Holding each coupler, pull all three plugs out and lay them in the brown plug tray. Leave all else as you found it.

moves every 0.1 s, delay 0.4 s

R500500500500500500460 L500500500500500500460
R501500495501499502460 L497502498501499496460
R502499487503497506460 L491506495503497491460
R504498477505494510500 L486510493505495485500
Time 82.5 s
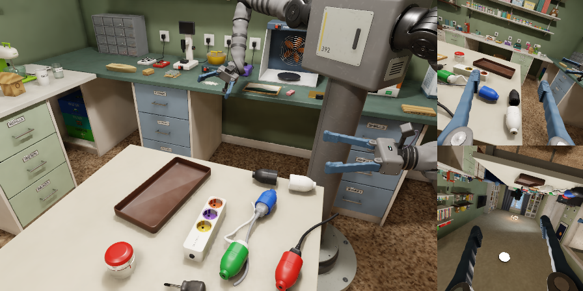C532 R495602532455507411584539461124e536524628 L571600405404507527526490596124e710594420

R505497470506492514460 L482512491507493481460
R506497466507491516460 L481512491508492479468e490461434
R507497461508490518460 L479512491509491477500e480478446
R508497454511488521469 L476514490510490473500e466499458
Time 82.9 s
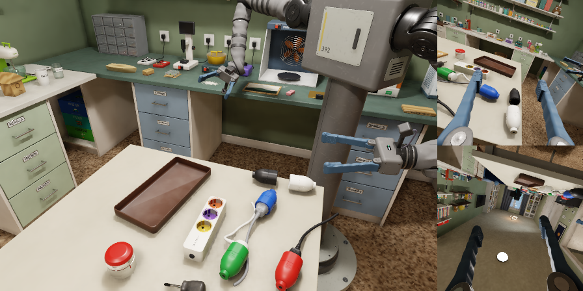C532 R495602530456507410583542463110e536525628 L569601404404511526524487596103e710593418

R509496445512485525500 L474517488512488468500e452511459
R510496440514484528500 L474519485512486465500e440508452
R511496438514483529500 L475520485512485464500e431502448
R511496437514483529500 L478520488512484463500
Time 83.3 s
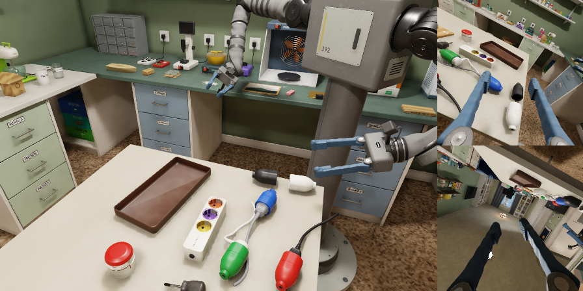C532 R497602521463507408579555472041e535529627 L564604402406528521515477596082e708583399

R511496435515483530500 L480520493512484463500
R511496436515483530500 L483519498512485463500
R510496441514484528500 L486517502511487465500
R509496446513486526500 L488515504511489468500
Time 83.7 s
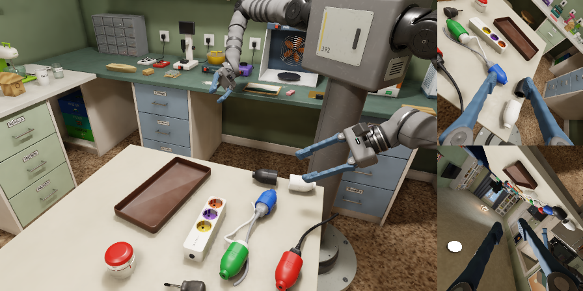C532 R500600501477512403560580495034e532537626 L555611399421559516491462592057e692586386

R508497449512487524500 L489514505510490470500
R508497449512487524500 L488514505510490470500
R508497447512486525500 L487514505511490470500
R509497443513485527500 L485515504512489467500
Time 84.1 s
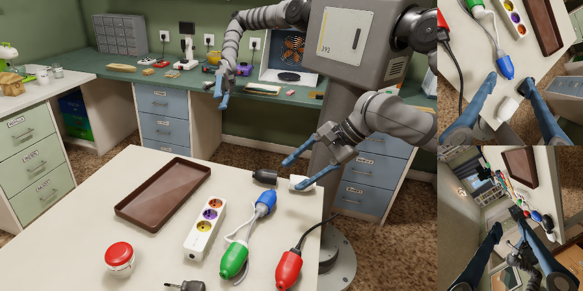C532 R503599482489521403533593516034e528549620 L550617398445583515462460584057e667586374

R510497437515483530500 L483516503513487464500
R511496434515482531500 L481517503514486461500e416474502
R510496435516482531500 L479517502514486460500e415468506
R509496443514484527500 L480514500513487463500
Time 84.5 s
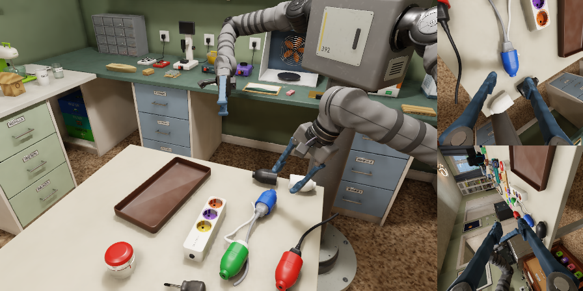C532 R505599466496531405505595531034e518555610 L546622400472594520442467574057e646584370

R507497455511488522500 L483511499510489469500
R505498470508492515500 L487507498507492478500
R503499483504495509500
L496501499501497495500
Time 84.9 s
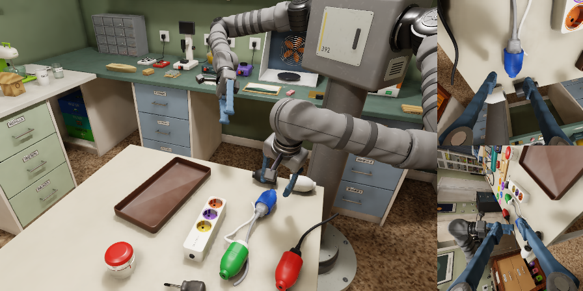C532 R508598447501545410469585542034e504553590 L540627401507594533422485561057e622578371

hold
hold
hold
hold
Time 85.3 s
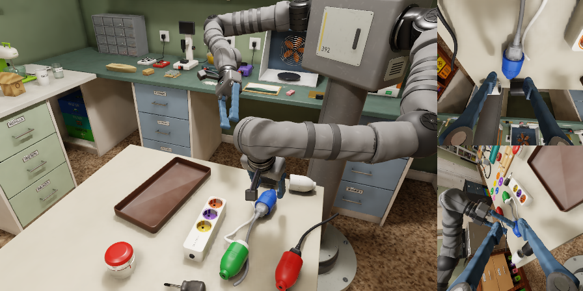C532 R509597437501552414453576545034e497549575 L537629401525588541416499554057e604571375

L501510502
L502520504
L503532507
L504538508500499500500
L504537508
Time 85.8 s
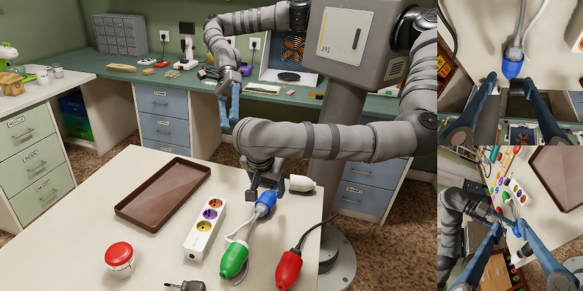C532 R509597437501552415451575545034e497549574 L536630401526588541415500553057e603570375

L503531507
L502521505
L501512503500500500460
L501507501500500500460
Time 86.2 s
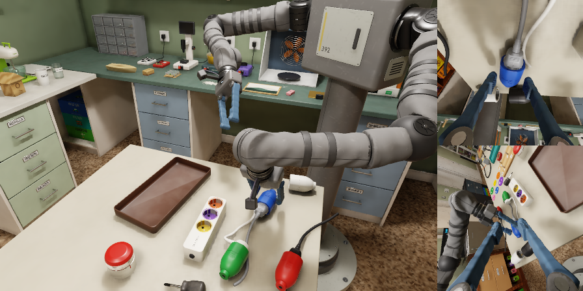C532 R509597437501552415452575545034e497549574 L537638402526587541415500553057e604574377

L500504500500500500460
hold
L502504499500500500460
L502504500500500500490
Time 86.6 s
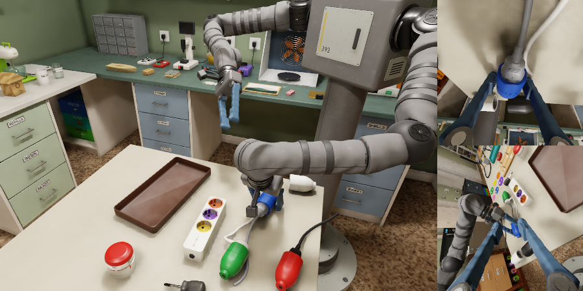C532 R509597437501552415452575545034e497549574 L538645404526587542415500552057e604578379

L502504500500500500490
L501504500500500500490
hold
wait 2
R500500498 L507496498
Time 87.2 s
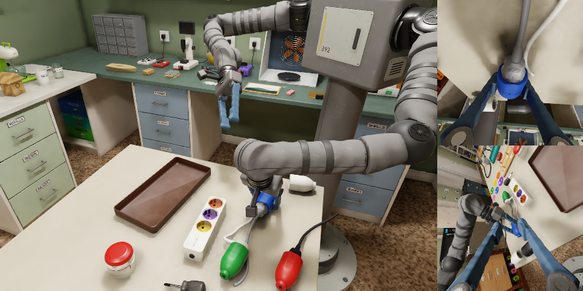C532 R509597437501552415452575545034e497549574 L538645404525587541415500552042e604578379

R500500496 L511486497
R500500494 L511468497500501504500e522495484
R501500493 L506449498499502510500
R501500491 L500439500499505519500
R501500489 L496436502500508526500
R500500487 L491444508502515529500
R500500486 L486455514504521529500
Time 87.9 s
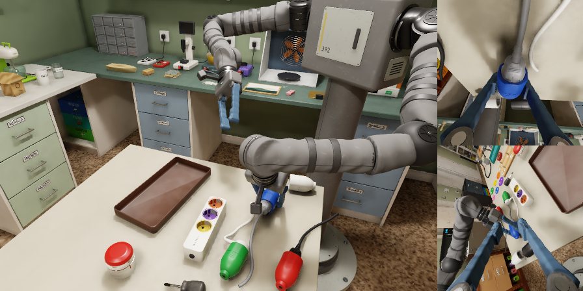C532 R509597436501552415452575545034e497549573 L540640403524588541415498553042e607578377

R500500485 L481468520506527525500
R500500485 L478478523506530522500
R500500485 L477486525506533520500e482500507
R500500487 L476491526506534518500
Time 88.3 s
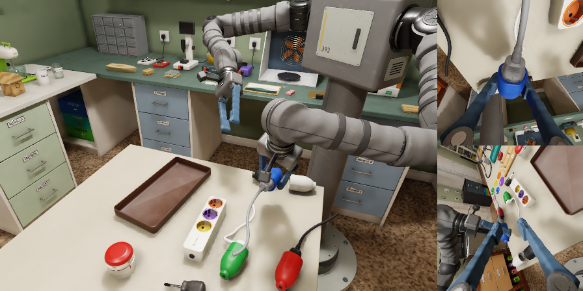C532 R509597432501552415451575545034e496550570 L539622404504592540424477561042e617575371

R500500489 L476494527505534517500
R500499491 L477495526505533516500
R500500492 L480495522504528514500
R500499494 L485497517503522511500
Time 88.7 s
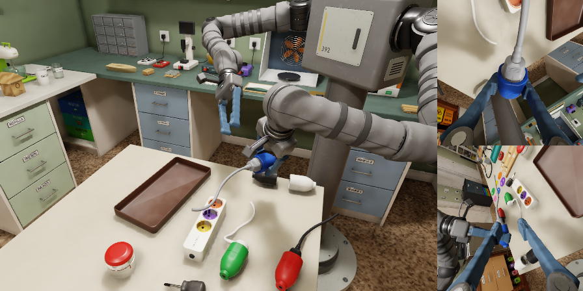C532 R509597428501552415452575545034e495551565 L532615411497589546454458578042e616574371

L490498510502514507500
L495499506
R500500499
hold
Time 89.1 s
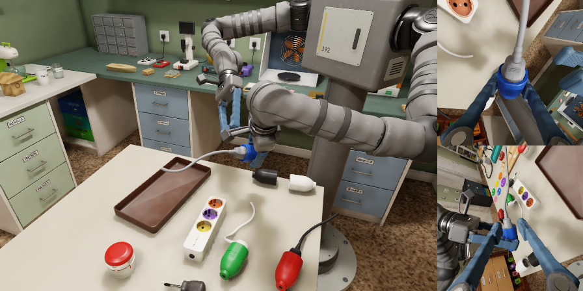C532 R509597425501552415452575545034e495551562 L526614419499586551489449585042e608573374

hold
hold
R501505493
R502510486501500500500
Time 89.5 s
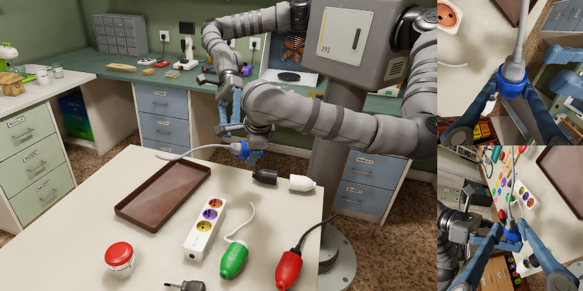C532 R509597424501552415452575545034e495551561 L524613421500585552499448585042e605572375

R503516476
R504520469
R505522467
R507522470
R508519476500500500500
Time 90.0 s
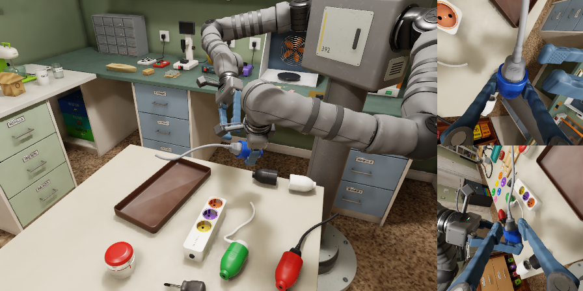C532 R510599422501552415452575545034e495552560 L524613421500585552499448585042e605572375

R509516483
R508511490
R506507495500500500466
hold
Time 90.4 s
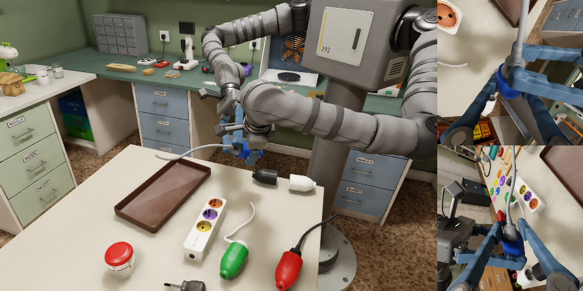C532 R511605412501553415451575546034e495557550 L524613421501585552499448585042e605572375

R504503499
hold
hold
hold
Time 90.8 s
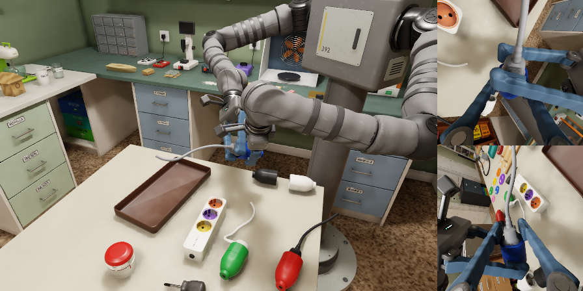C532 R513608409501553415451575546033e497561546 L524614421500585553499447585042e606572375

hold
hold
hold
R499499499 L500498500
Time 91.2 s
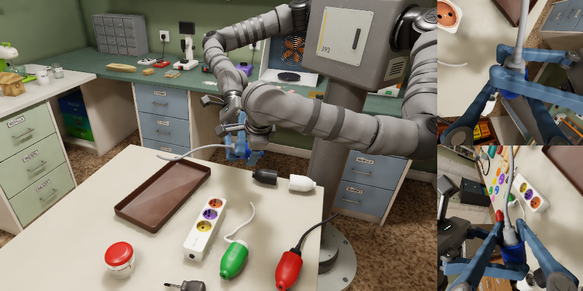C532 R513608409501553415451574546026e497561545 L524614421500585552499448585042e606572375

R495497498 L501499501
R492496497 L502500501
R489495496 L504501502
R488495496
R487495496 L506502504
R486495497
R485494497 L507504505
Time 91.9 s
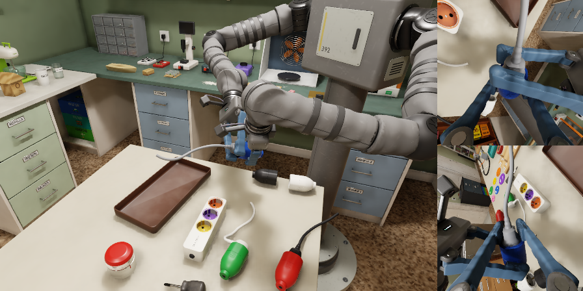C532 R513608409502553415452575546026e497561545 L524613421500585552499448585042e606572375

R485494497 L508505506
R484494496
R484493496 L509506506
R483492496 L510506506
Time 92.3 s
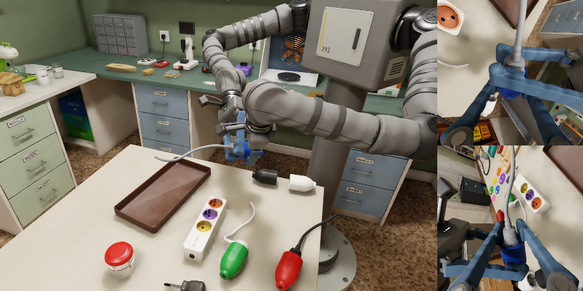C532 R512608408503553415452575546026e496559545 L524613420499585552499448585042e606572375

R480491495e496482496 L511507507
R478490494 L512507507
R485493495 L507505504
R488494496 L504502501
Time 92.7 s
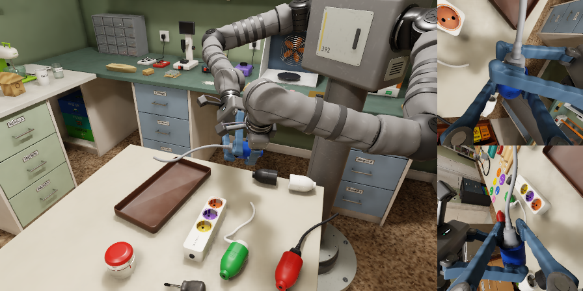C532 R511607408503553415453575546025e496559544 L524613420498585552499448585042e606572374

R490495498 L503501501
hold
L501500500
hold
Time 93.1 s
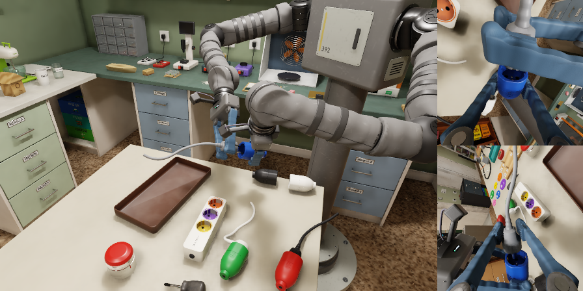C532 R505605406501553415451575546025e495554543 L527615422500585552499448585042e608573374

hold
R494503499502500503500 L503502496499495496500
R486507498504500507500 L506504491497490492500
R476513497507499511500 L510508483494481485500
R468517496510499515500 L514510477491475480500
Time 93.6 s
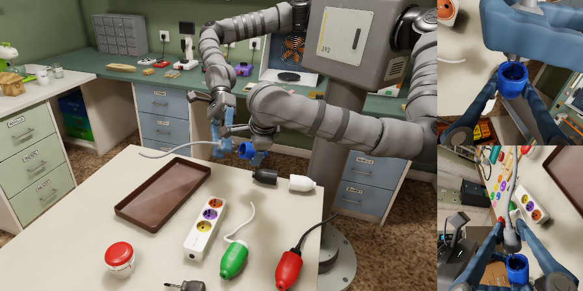C532 R503604406501553415452574546025e494552542 L527615422500585552499448585042e608574374

R462519495512499517500 L516512474490471476500e502496497
R459520495513500519500 L518513472489469475500
R458520495513500520500 L518515473489468474500
R458521495514500520500e505488470 L518517473489467474500
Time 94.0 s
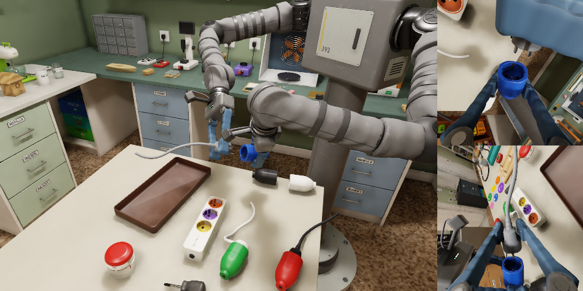C532 R500606405499556417448571548025e494550541 L529616420502586550489450586042e609573374

R457520495514500520500e506489469 L517525474489467474500
R458520495514500520500e508492468 L516534477489469475500
R458520495513500520500e509495468 L511546484491474479500
R458520495513500520500 L507553491493481485500
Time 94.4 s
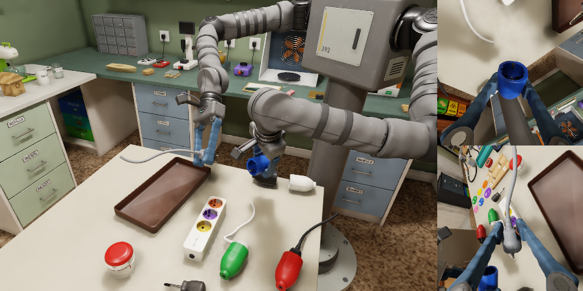C532 R489612404489564424436553555025e495546533 L534620412509590543451467581042e610572373

R458520495513500520500 L504552496495488491500
R459519495513500519500 L502543498497494496515
R464516496511500517500 L500529499
R471513497509500513500 L500516500
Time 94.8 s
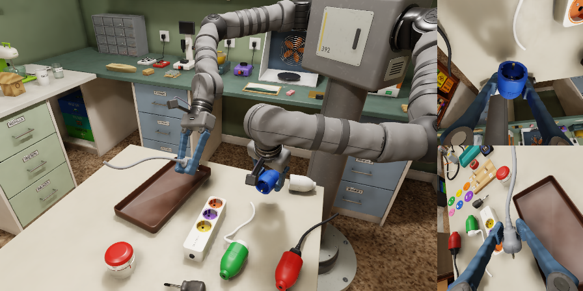C532 R476618402475571434427531561025e496543524 L538629405520591538422491562042e609573374

R482508498506500509500 L500507500500500500500
hold
L500501500
hold
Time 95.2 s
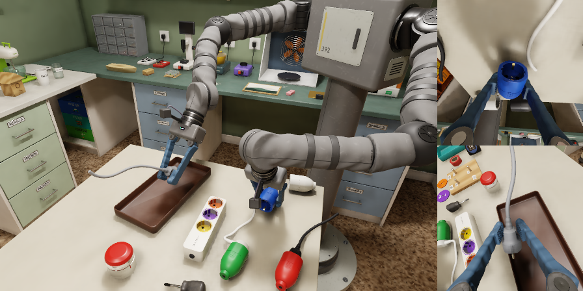C532 R463624401462573444423508563025e500544514 L539643404524590536416501554042e607578378

hold
hold
hold
R500509500 L499488498
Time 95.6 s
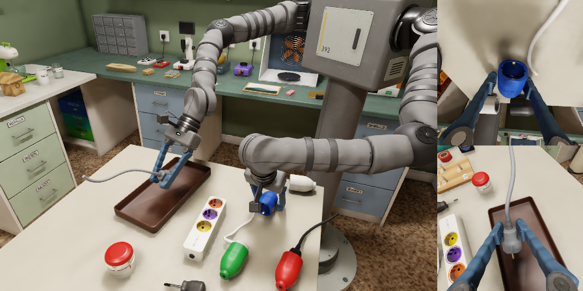C532 R459626401456573447422498563025e502545510 L539645404524590536416501554057e607579378

R500518500 L497474495
R500530500 L495455490499500500500
R500535500 L493444484498500501507
R500535500e509522492 L494449472492500505500
R500530500499500500518e508518493 L497462459486500509500
R500520500 L500481451481500512500e524478479
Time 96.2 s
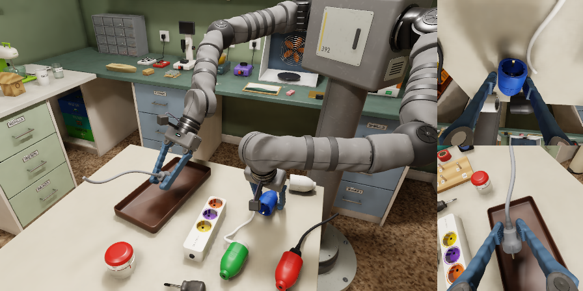C532 R459627401456573448422498563025e503547510 L539643403524590536416500554057e607578377

R500512501 L502494446479500513500e529483480
R500505500 L502502445478500513500e532487482
L503505444477500514500e533488483
L503505445477500514500e534489484
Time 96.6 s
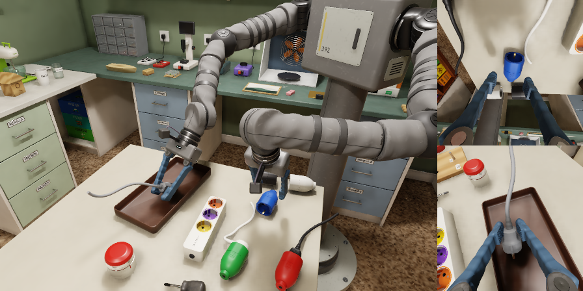C532 R459638400456573447422498563025e505553508 L537627396520593530416500554062e608569372

L503506445476500515500e535488485
L503505445477500515500e535489487
L503505445477500515500e534488488
L503505445477500515500e533492491
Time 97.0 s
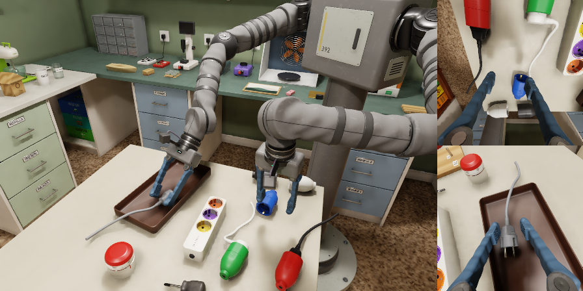C532 R459641401456572447422499563044e506555507 L537626380506599509415501553064e616564366

L503505447477500514500
L503504454480500513500
L502503462483500511500
L502502475489500507500
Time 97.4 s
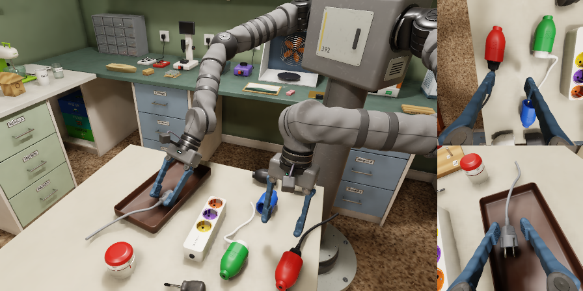C532 R459641401456572447422499563044e506555507 L538628365493599487415501553064e627560362

hold
hold
hold
hold
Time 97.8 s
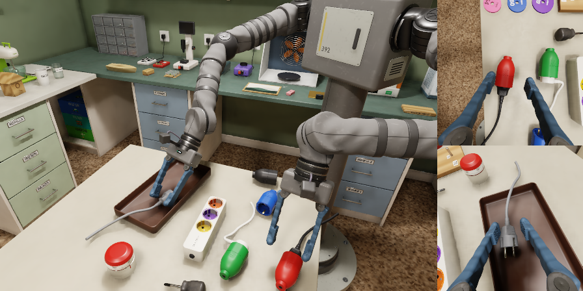C532 R459641401456572447422499563044e506555507 L539629348478591464415500553064e635560360

hold
R503488504 L498509498
R507475508 L497519495
R512458513500498501500 L495531492
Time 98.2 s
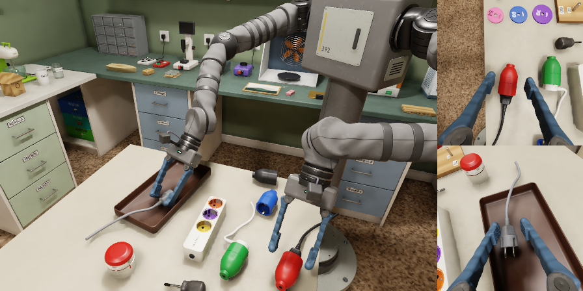C532 R459641401456572447422499563044e506555507 L539630345475588459415500553064e637561360

R517448515500495503490 L495537490
R523450513500490507500e480465532 L495536492
R527459509500484510500 L496530494
R529470505500480512500 L497520496
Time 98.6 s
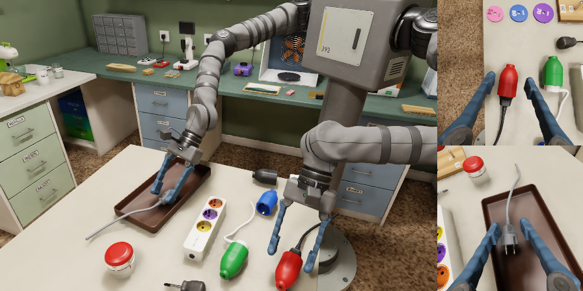C532 R460637402456572447422499563043e505554509 L538633344475588459415500553064e637561360

R529478503499477513500 L498512498499500501460
R529482501499476514500 L499506499499500501460
R529485501499476515500 L500503500500500500460e499497499
R529486500499476515500 L500503499500500500460e498496499
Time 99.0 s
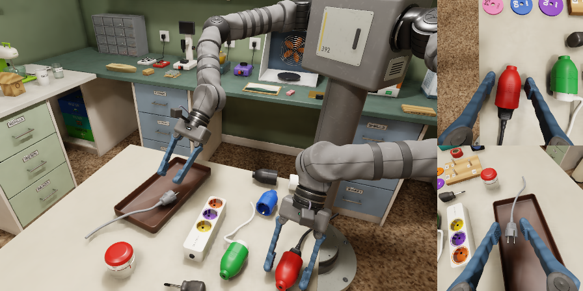C532 R465624405456570443418494556041e499544518 L537642342475588459415500553064e635567362

R529486500499476514500 L500502499500500500460
R529486500499476514500 L500502500500500500490
R529486499499476514500 L500502500500500500490
R526487500499478513500 L500502500500500500490
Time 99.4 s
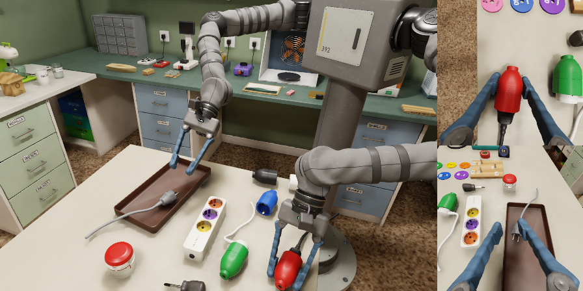C532 R475617406462563432408480533033e496541525 L537645341474587459415500553042e634568363

R523489500499481511500
R515493500
R509496500500493504500
hold
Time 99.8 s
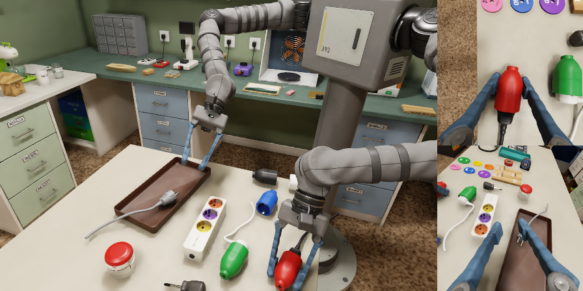C532 R483614406470558424406468512033e495539530 L537645341474587459415500553042e634567362

hold
R500500500
hold
hold
